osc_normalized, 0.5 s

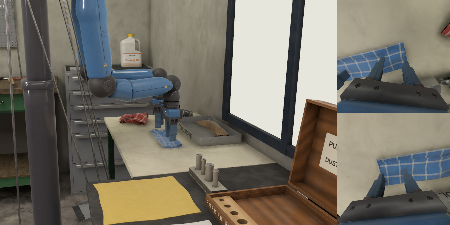R 401 -86 838, 0 0 -100, 0 100 0, 50. L 399 100 847, 0 -1 -100, 44 90 0, 50. Base. Camera -31 -1522 1289, 27 93 -23, 96 -28 1

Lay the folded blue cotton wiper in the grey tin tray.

[0.005, -0.003, -0.011, 0.000, 0.000, 0.000, -0.06, 0.011, -0.014, -0.034, 0.002, 0.003, 0.485, -0.07, 0.000, 0.000, 0.000]
